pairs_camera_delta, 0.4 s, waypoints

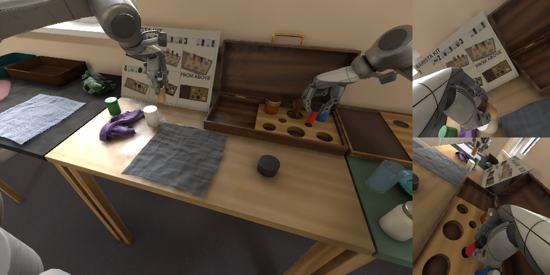R 361 -94 616, 1 73 68, -87 -33 37, 17, tips 16 32 134, 25 65 135, 6 65 135, -11 47 60. L -146 -158 580, 0 75 66, -14 65 -74, 20, tips 15 -31 134, 26 -67 136, 6 -66 135, -11 -46 60. Base. Head 17 41. Camera 431, 0 -75 -66

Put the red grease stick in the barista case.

R: position x=+0 y=+8 z=+6 grip=-14 thumb thumb_x=+0 thumb_y=+18 thumb_z=-5 index index_x=-1 index_y=-8 index_z=-3 middle middle_x=+0 middle_y=-9 middle_z=-3 ring ring_x=+0 ring_y=-1 ring_z=+0 | L: position x=+55 y=-2 z=+0 rotation rx=+0.3 ry=+2.2 rz=+1.9 grip=-15 thumb thumb_x=+1 thumb_y=-16 thumb_z=-5 index index_x=-2 index_y=+9 index_z=-3 middle middle_x=+0 middle_y=+5 middle_z=-2 ring ring_x=+0 ring_y=+1 ring_z=+1 | base forward=+0 left=+0 turn_left=+0.0
